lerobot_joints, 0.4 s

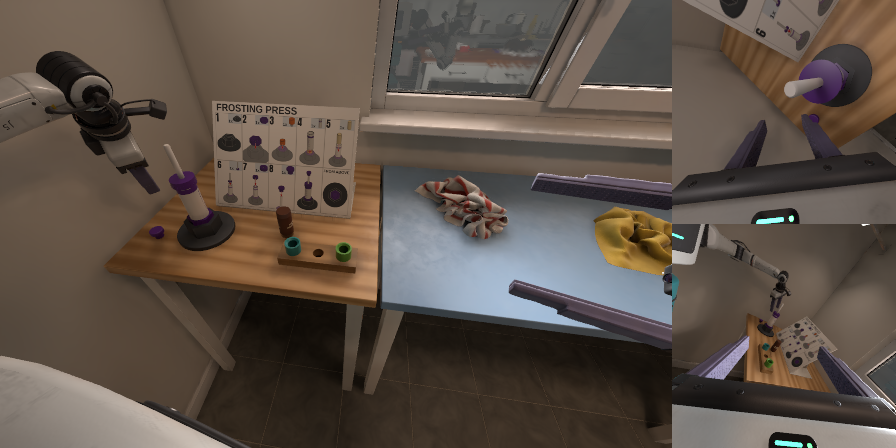R joints 21 39 4 120 -69 74 -64, 417 -119 293, 20 97 -15, 90 -12 43, 128. L joints 101 83 -93 92 -115 84 -24, 479 626 174, 29 41 -87, -46 -73 -50, 65. Torso joints 383. Base. Camera 148 28 498, 69 25 -68, 34 -94 0
{"right_j1.pos": 20.9, "right_j2.pos": 38.7, "right_j3.pos": 3.9, "right_j4.pos": 119.6, "right_j5.pos": -68.5, "right_j6.pos": 73.8, "right_j7.pos": -64.1, "right_grip.pos": 100, "left_j1.pos": 100.8, "left_j2.pos": 82.8, "left_j3.pos": -93.1, "left_j4.pos": 91.6, "left_j5.pos": -115.3, "left_j6.pos": 83.9, "left_j7.pos": -23.9, "left_grip.pos": 51, "t1.pos": 383.4, "forward.pos": 0.0, "left.pos": 0.0, "turn_left.pos": 0.0}

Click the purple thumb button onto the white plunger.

{"right_j1.pos": 20.9, "right_j2.pos": 38.7, "right_j3.pos": 3.9, "right_j4.pos": 119.6, "right_j5.pos": -68.6, "right_j6.pos": 73.8, "right_j7.pos": -64.0, "right_grip.pos": 100, "left_j1.pos": 91.1, "left_j2.pos": 91.7, "left_j3.pos": -96.9, "left_j4.pos": 106.8, "left_j5.pos": -130.8, "left_j6.pos": 72.5, "left_j7.pos": 35.0, "left_grip.pos": 45, "t1.pos": 383.5, "forward.pos": 0.0, "left.pos": 0.0, "turn_left.pos": 0.0}
